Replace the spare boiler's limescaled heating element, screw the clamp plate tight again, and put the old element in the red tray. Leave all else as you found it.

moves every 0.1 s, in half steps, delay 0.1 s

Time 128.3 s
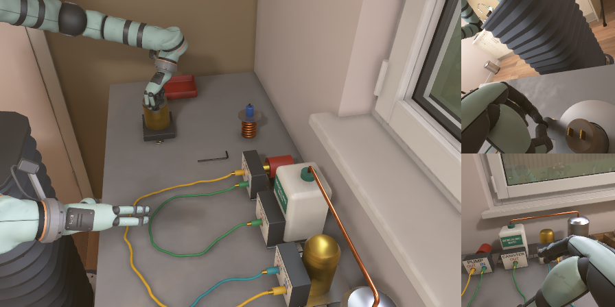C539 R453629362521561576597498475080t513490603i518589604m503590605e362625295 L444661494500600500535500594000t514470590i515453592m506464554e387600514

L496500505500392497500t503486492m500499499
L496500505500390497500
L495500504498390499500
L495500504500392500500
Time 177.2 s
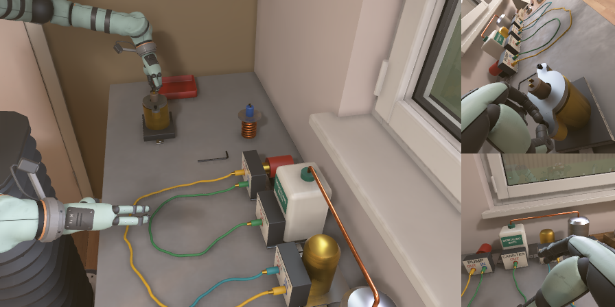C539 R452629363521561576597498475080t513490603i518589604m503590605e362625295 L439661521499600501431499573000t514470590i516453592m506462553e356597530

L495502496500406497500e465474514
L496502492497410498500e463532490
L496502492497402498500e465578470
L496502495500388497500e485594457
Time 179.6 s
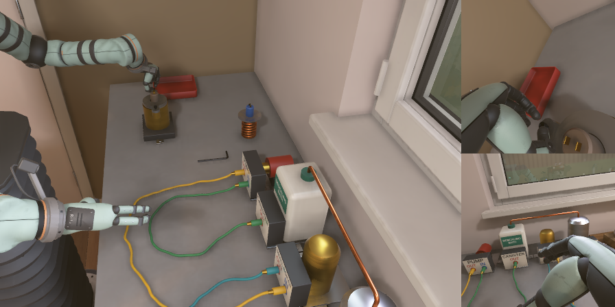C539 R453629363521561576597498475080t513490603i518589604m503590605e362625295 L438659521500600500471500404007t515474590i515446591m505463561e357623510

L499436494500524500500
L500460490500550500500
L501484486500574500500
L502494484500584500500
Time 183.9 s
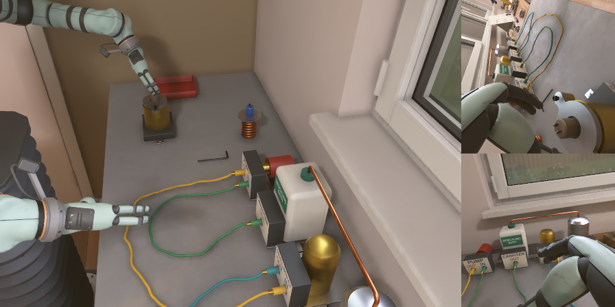C539 R452629363521561576597498475080t513490603i518589604m503590605e362625295 L440649507537591517458500591064t513500605i520425605m505423605e345600530

L500508500t500494500i500503500m500505500
L498508499502500501500t500499500i500501500m500501500
L497510500t500494500i500505500m500504500
L497514500t500499500i500501500m500501500
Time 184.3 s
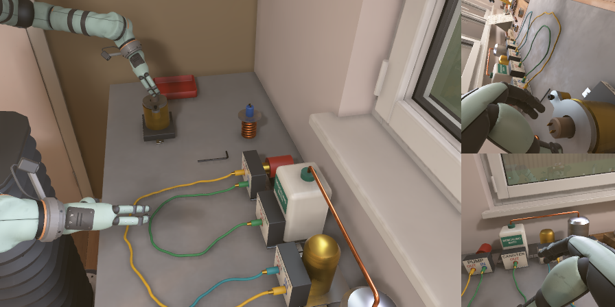C539 R452629363521561576597498475080t513490603i518589604m503590605e362625295 L441652508537591517458500591045t513489605i520433605m505432605e345601529

L498518499i500499500
L498522499i500498500
L498518499
L498508499
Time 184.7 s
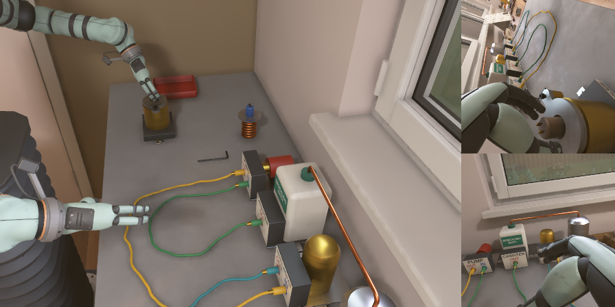C539 R452629363521561576597498475080t513490603i518589604m503590605e362625295 L441656508537591517458500591042t513488605i520434605m505433605e346604528

hold
hold
Lt500496500i500504500m500504500
Lt500495500i500505500m500505500
Lt500495500i500505500m500505500
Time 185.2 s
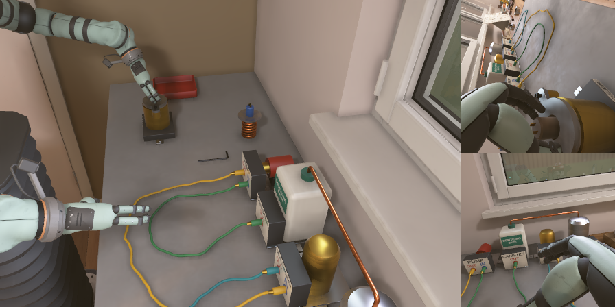C539 R452629363521561576597498475080t513490603i518589604m503590605e362625295 L440658508537591518458500591041t513488605i520434605m505434605e346604528

Lt500495500i500505500m500505500
Lt500496500i500505500m500505500
Lt500496500i500505500m500505500
Lt500496500i500505500m500505500
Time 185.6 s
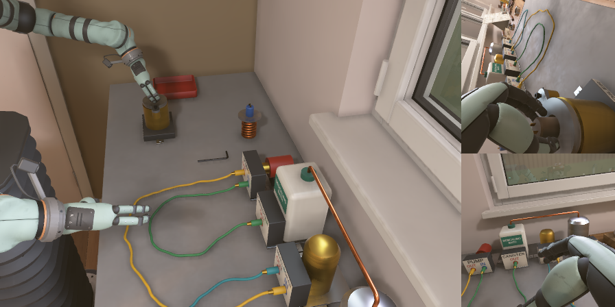C539 R452629363521561576597498475080t513490603i518589604m503590605e362625295 L441658508537591518458500591029t513482605i520441605m505441605e346604528

Lt500495500i500506500m500505500
Lt499495500i500501500m500499500
Lt500495499i499503499m500502499
Lt501487496i499507498m500506498
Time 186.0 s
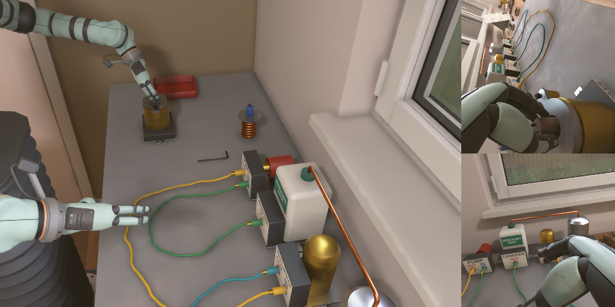C539 R452629363521561576597498475080t513490603i518589604m503590605e362625295 L440658508537591518458500591022t513478605i520444606m505443605e346604528

Lt501482494i499510497m500509497
Lt501486495i499508497m500508497
Lt501485496i499509498m500509497
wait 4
L497492500
L498488499
L500484500t501483495i498509497
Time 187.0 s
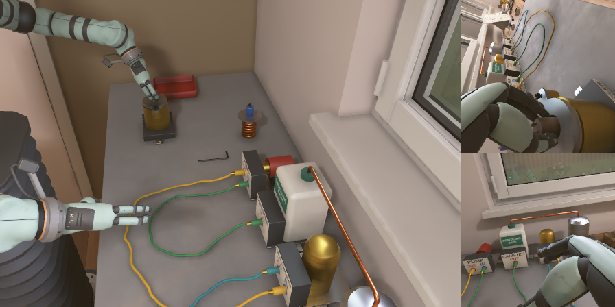C539 R453629363521561576597498475080t513490603i518589604m503590605e362625295 L440658508537591518458499591020t514477605i521446606m506445605e346604528

L498482499t501480493i498510496m499510496
L497482498t501478492i498511496m499511495
L497484498
hold
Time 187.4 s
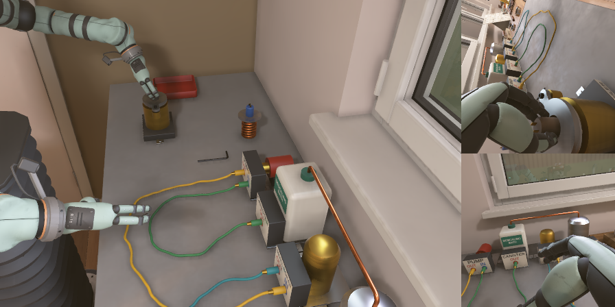C539 R453629363521562576597498475080t513490603i518589604m503590605e362625295 L440656508537591518458499591019t514477604i521446605m506445606e345603528

hold
hold
hold
hold
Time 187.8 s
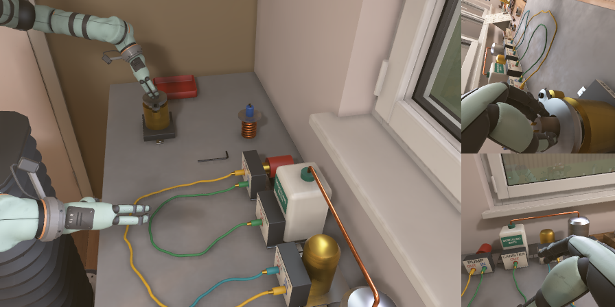C539 R452629363521561576597498475080t513490603i518589604m503590605e362625295 L440655508537591518458500591019t514476604i521446605m505445605e345602529

hold
hold
hold
L498478499t501478492i497512496m499512495
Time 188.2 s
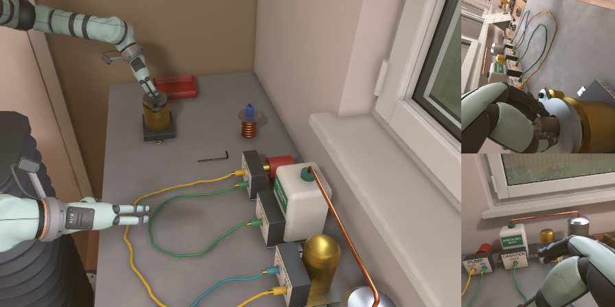C539 R453629363521562576597498475080t513490603i518589604m503590605e362625295 L441655508537591517458500591019t514476604i521446605m505445605e345603529

L498460499t501476491i497513496m499513494
L498448496
L498440496
L497438498
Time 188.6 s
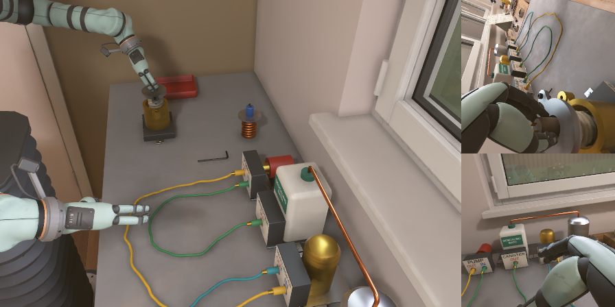C539 R452629363521562576597498475080t513490603i518589604m503590605e362625295 L441647508537591518458499591018t514476604i520446606m505445605e345599530

L497440500
L496440502
L492442507501498498500
L483450520501494498500
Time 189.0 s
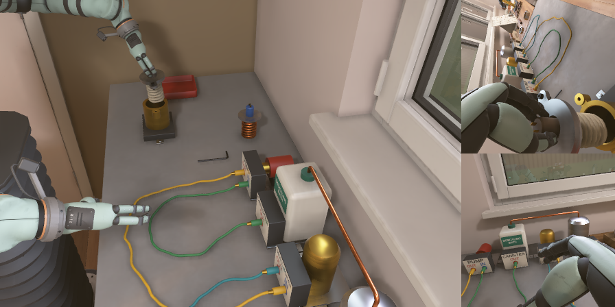C539 R453629363521562576597498475080t513490603i518589604m503590605e362625295 L440635508537591518458499591018t514477604i520446606m505445605e345591533

L474460535498488499500
L463472554497484500500
L453484567497480500500
L450490572500478500500
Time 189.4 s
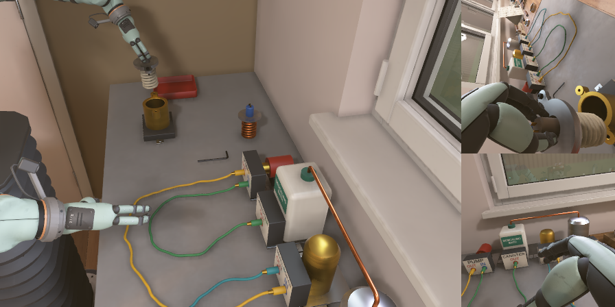C539 R452629363521561576597498475080t513490603i518589604m503590605e362625295 L434629518535591520449501586018t514477604i520446606m505445605e338583535

L450492572500478500500
L451492571500478500500
L452492572500476500500
L452494572499476502500
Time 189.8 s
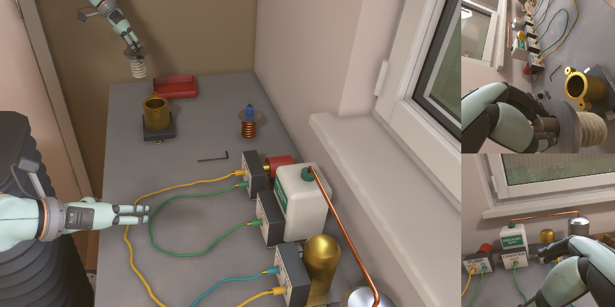C539 R452629363521562576597498475080t513490603i518589604m503590605e362625295 L423628535532592525435502576018t514477604i520446606m505445605e326577535

L454500570499478502500
L455518564500480500500
L461538556500482500500
L472560539500486500500
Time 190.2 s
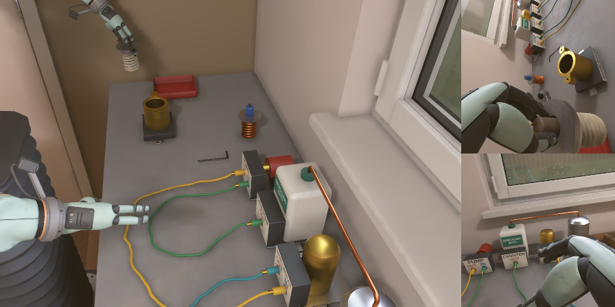C539 R452629363521561576597498475080t513490603i518589604m503590605e362625295 L413632550527592528424502565018t514477604i520446606m505445605e318578533

L483576520500492500500
L492580507
L498578499
L501566496
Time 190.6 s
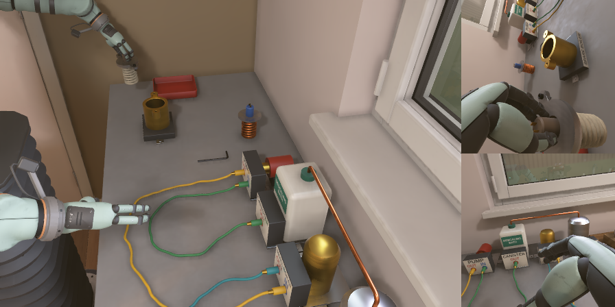C539 R452629363521562576597498475080t513490603i518589604m503590605e362625295 L410647555526592529421503561018t514477604i520446606m505445605e317589530

L498554496
L496538495
L498524496
L498516496
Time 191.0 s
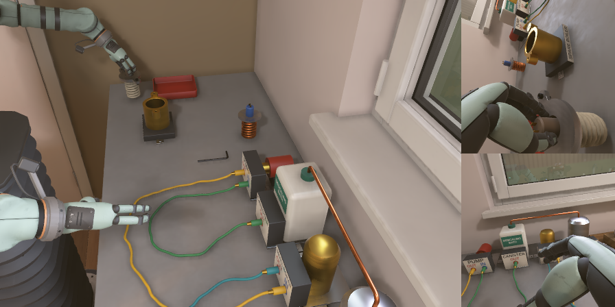C539 R452629363521562576597498475080t513490603i518589604m503590605e362625295 L410662555525592529421503561018t514477604i520446606m505445605e320599527

L500512497
L500502497
hold
hold
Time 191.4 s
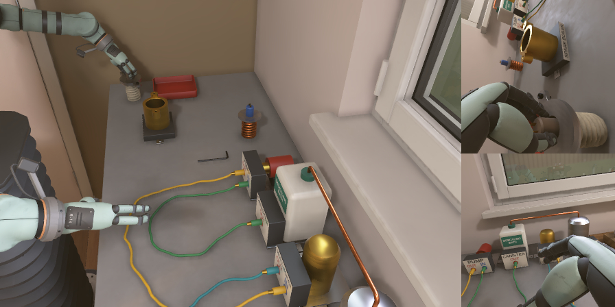C539 R452629363521561576597498475080t513490603i518589604m503590605e362625295 L410664555526592529421503561018t513477604i520446606m505445605e321602526

hold
L498494499
hold
hold
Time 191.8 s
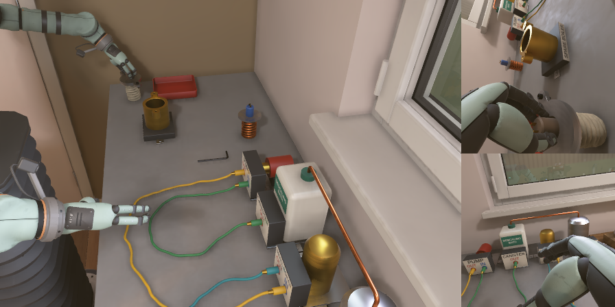C539 R452629363521561576597498475080t513490603i518589604m503590605e362625295 L410664555525592529421502561018t513477604i520446606m505445605e321601526

hold
hold
hold
hold
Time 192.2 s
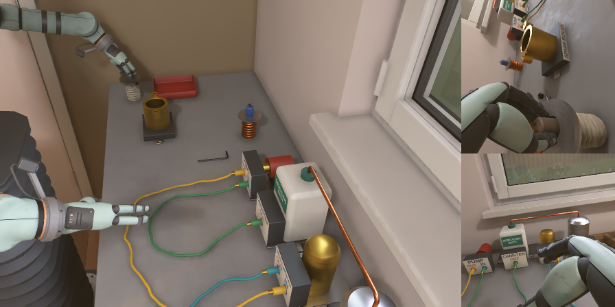C539 R452629363521562576597498475080t513490603i518589604m503590605e362625295 L410664555525592529421503561018t513477604i520446606m505445605e321601526

hold
Lt501477491
Lt500489497i499506498m500506498
Lt500501500i500499500m500500501
Lm500499500
Lt500501500i500498500m500498500
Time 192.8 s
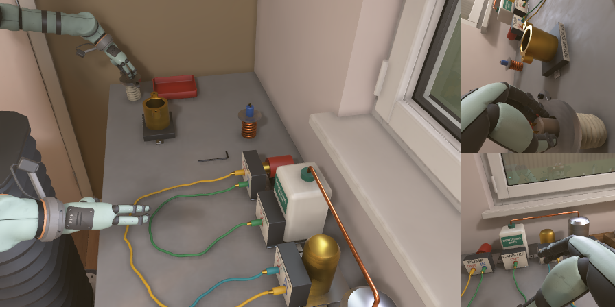C539 R452629363521562576597498475080t513490603i518589604m503590605e362625295 L410664555525592529421503561020t513478605i520446606m505445606e321601526

Lt500501500i500498500m500498499
Lt500503500i500496500m500497499
Lt500504500i500494500m500495500
Lm500496500
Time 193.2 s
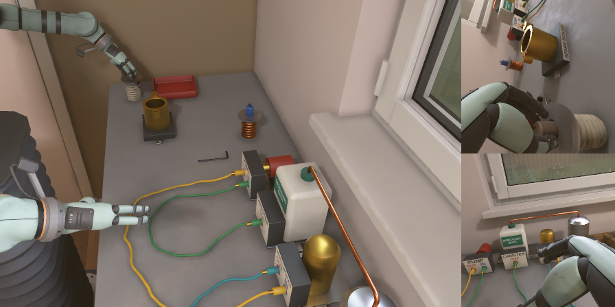C539 R452629363521561576597498475080t513490603i518589604m503590605e362625295 L410664555525592529421503561025t513480605i520443606m505442605e321601526

Li500498500m501499500
Lt500499500
L500486497t500505500i500495500m500496500
L500468497m500495500
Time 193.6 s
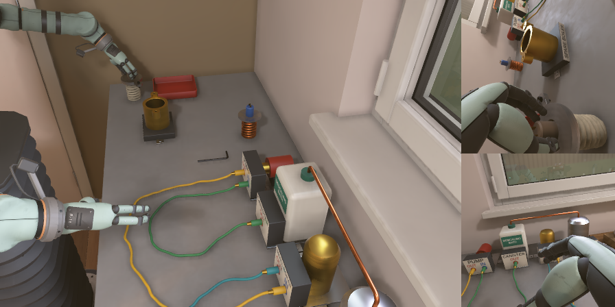C539 R452629363521561576597498475080t513490603i518589604m503590605e362625295 L410664555525592529421503561031t513482605i520439606m505439605e321601526

L500444500t500505500
L500424500m500498500
L500424497
L500440497
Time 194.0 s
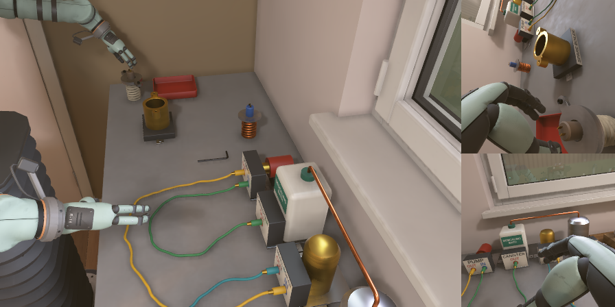C539 R452629363521561576597498475080t513490603i518589604m503590605e362625295 L410651555525592530420502561041t512488605i520434606m505434605e318594529

L500462497
hold
hold
hold
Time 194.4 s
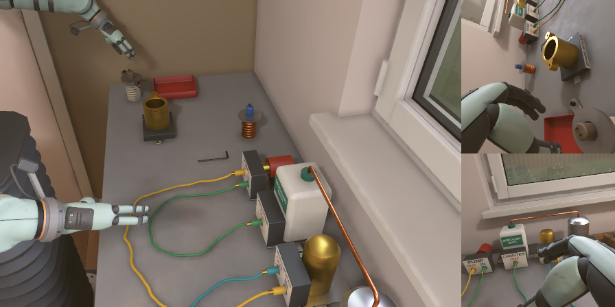C539 R452629363521561576597498475080t513490603i518589604m503590605e362625295 L410645555525592529421502561042t512488605i520434606m505434605e317588530

L500496500 B505501500
B518505500
B531509500
B538510500
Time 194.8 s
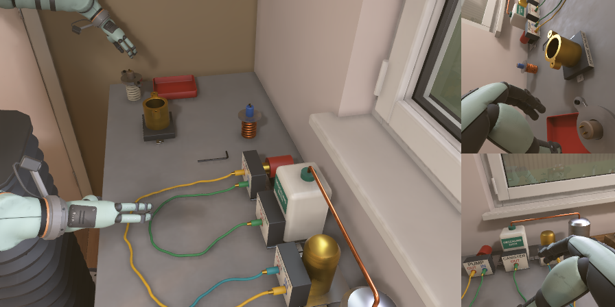C539 R455628364521561576597497475080t513490603i518589604m503590605e365625296 L413644556526592530421503561042t512488605i520434606m505434605e320588532

B536509500
B524507500
hold
hold
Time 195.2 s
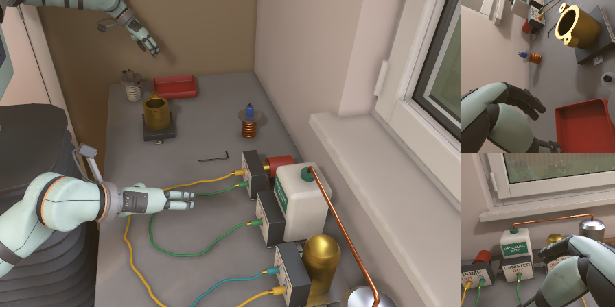C539 R471630372520562576597499475080t513490603i518589604m503590605e378625303 L429647564524593529421502561042t512488605i520434606m505434605e333588539

hold
hold
hold
hold
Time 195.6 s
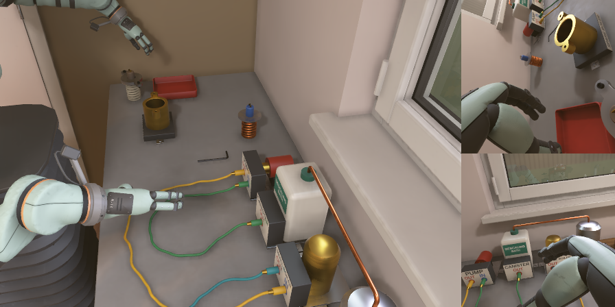C539 R467628370521561576597498475080t513490603i518589604m503590605e378625303 L424644562526592530421503561042t512488605i520434606m505434605e333588538

hold
L497496498
hold
hold
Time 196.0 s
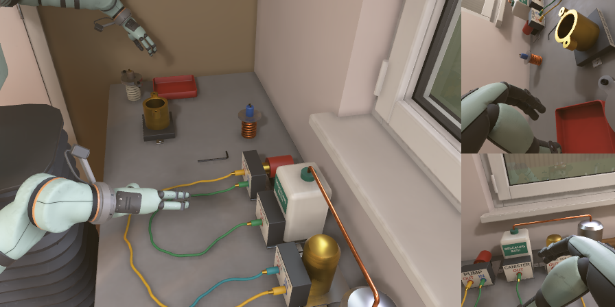C539 R469629371521562576597498475080t513490603i518589604m503590605e378625303 L427645563525592529421502561042t512488605i520434606m505434605e333588539

L518496486
L539498474
L557496460503500500500
L571496448
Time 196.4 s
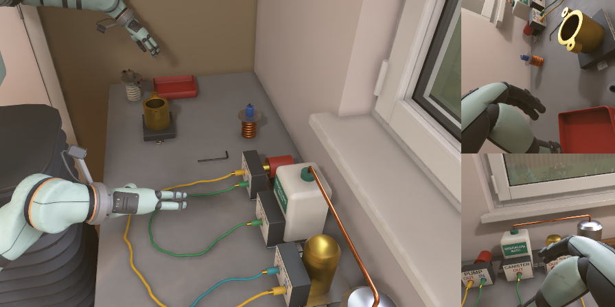C539 R468629371521561576597498475080t513490603i518589604m503590605e378625303 L430645560525592530421502561042t512488605i520434606m505434605e336588539

L577494440501500498500
L578494438501500498500
L578494438502500497500
L578494441
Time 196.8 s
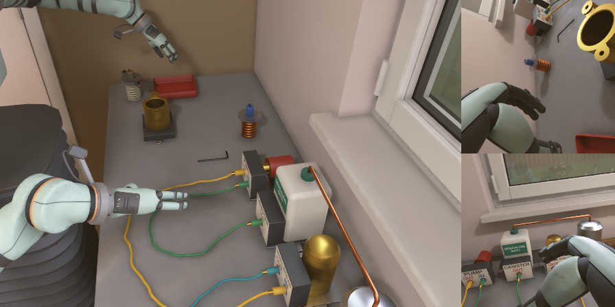C539 R468629371521562576597498475080t513490603i518589604m503590605e378625303 L449645547526591532420502560042t512488605i520434606m505434605e348590541

L579494439501502498500
L579496439503502500500
L579496439503500500500
L579494439502500497500
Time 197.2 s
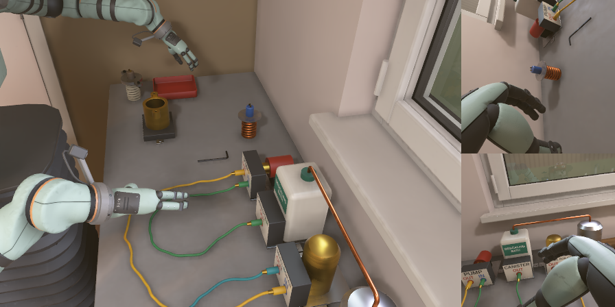C539 R468629371521562576597498475080t513490603i518589604m503590605e378625303 L467645534526591533421501561042t512488605i520434606m505434605e363597540

L578494441502500497500
L577494440
L577494440503500500500
L578494441504500498500
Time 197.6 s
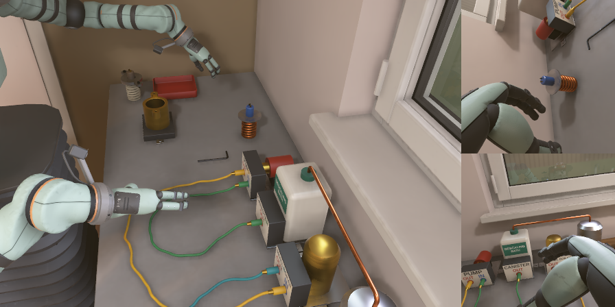C539 R468629371521562576597498475080t513490603i518589604m503590605e378625303 L485644521527590534421501561042t512488605i520434606m505434605e381603533

L578496441
L578496441502500497500
L578496441
L574500443
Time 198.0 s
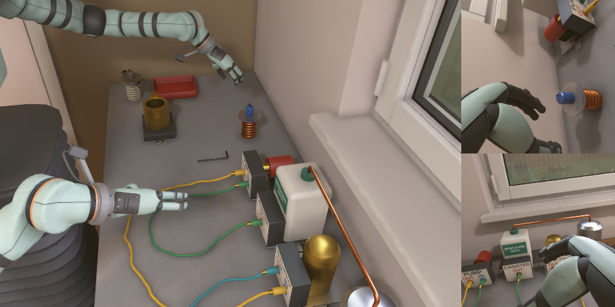C539 R469629371521562576597498475080t513490603i518589604m503590605e378625303 L503644508528589536421500561042t512488605i520434606m505434605e399605522

L559518454501500498500
L541536468
L522540484501500498500
L505536496
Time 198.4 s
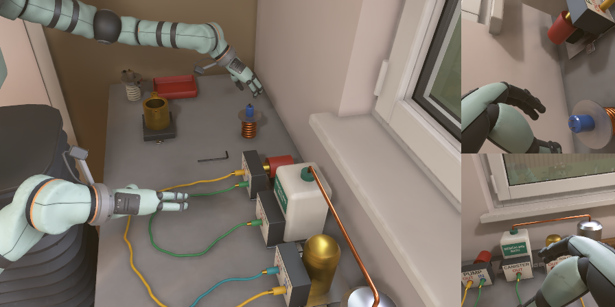C539 R469629371521561576597498475080t513490603i518589604m503590605e378625303 L515649499528589537421500561042t512488605i520434606m505434605e413604510

L497522500
L496506502
hold
hold
